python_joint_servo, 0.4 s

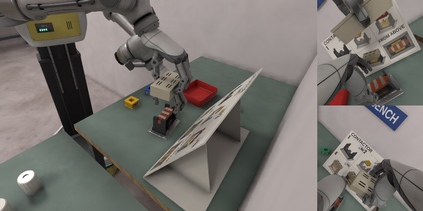R joints 96 8 -61 32 -107 62 -165, 778 182 250, 0 0 -100, 87 48 0, 51, tips 13 16 134, 25 83 135, 7 84 135, -11 84 131. L joints 44 33 -37 102 18 -103 72, 707 232 103, 0 0 -100, -88 -47 0, 68, tips 12 -9 134, 26 -92 135, 7 -93 136, -11 -44 71. Torso joints 740. Camera 1140 -105 515, -66 46 -60, 55 84 4
right.servo_j([1.672, 0.141, -1.065, 0.561, -1.871, 1.079, -2.881])
right.gripper.move(0.051)
right.move_thumb(0.013, 0.016, 0.134)
right.move_index(0.025, 0.083, 0.135)
right.move_middle(0.007, 0.084, 0.135)
right.move_ring(-0.011, 0.084, 0.131)
left.servo_j([0.768, 0.576, -0.644, 1.783, 0.315, -1.794, 1.251])
left.gripper.move(0.068)
left.move_thumb(0.012, -0.009, 0.134)
left.move_index(0.026, -0.092, 0.135)
left.move_middle(0.007, -0.093, 0.136)
left.move_ring(-0.011, -0.044, 0.071)
torso.move(0.740)

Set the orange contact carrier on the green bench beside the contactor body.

right.servo_j([1.671, 0.144, -1.066, 0.568, -1.872, 1.080, -2.877])
right.gripper.move(0.036)
right.move_thumb(0.015, 0.055, 0.123)
right.move_index(0.023, 0.063, 0.131)
right.move_middle(0.006, 0.070, 0.132)
right.move_ring(-0.010, 0.078, 0.130)
left.servo_j([0.758, 0.574, -0.650, 1.776, 0.309, -1.777, 1.251])
left.gripper.move(0.062)
left.move_thumb(0.012, -0.013, 0.134)
left.move_index(0.026, -0.087, 0.135)
left.move_middle(0.007, -0.090, 0.135)
